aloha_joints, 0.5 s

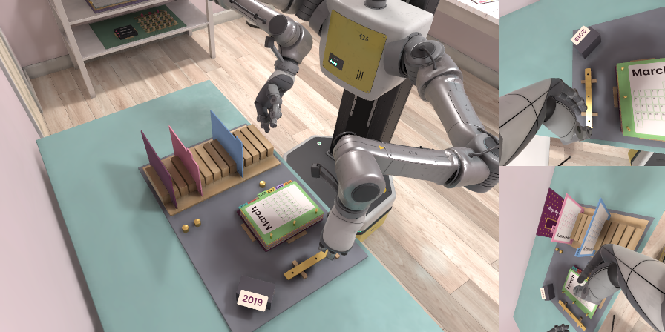R joints 107 39 -76 108 -113 70 27, 586 117 204, 58 77 -28, 31 -52 -80, 0, tips 17 39 134, 17 63 135, 7 48 77, -11 43 71. L joints 65 69 -46 92 86 -103 61, 634 401 94, -51 -23 -83, -75 -36 56, 32, tips 15 -27 134, 25 -75 135, 7 -75 135, -11 -44 71. Torso joints 521. Base. Camera 1092 633 853, -43 -51 -75, -77 64 1
[1.136, 1.197, -0.796, 1.610, 1.501, -1.805, 1.063, 0.31, 0.015, -0.027, 0.134, 0.025, -0.075, 0.135, 0.007, -0.075, 0.135, -0.011, -0.044, 0.071, 1.862, 0.679, -1.333, 1.890, -1.973, 1.227, 0.469, 0.00, 0.017, 0.039, 0.134, 0.017, 0.063, 0.135, 0.007, 0.048, 0.077, -0.011, 0.043, 0.071, 0.521, 0.000, 0.000, 0.000]

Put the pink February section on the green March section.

[1.136, 1.198, -0.795, 1.610, 1.501, -1.805, 1.062, 0.31, 0.014, -0.026, 0.134, 0.025, -0.075, 0.135, 0.007, -0.075, 0.135, -0.011, -0.044, 0.071, 1.794, 0.976, -1.400, 1.845, -1.924, 0.952, -0.321, 0.01, 0.017, 0.038, 0.134, 0.017, 0.062, 0.135, 0.007, 0.048, 0.079, -0.011, 0.043, 0.071, 0.521, 0.000, 0.000, 0.000]
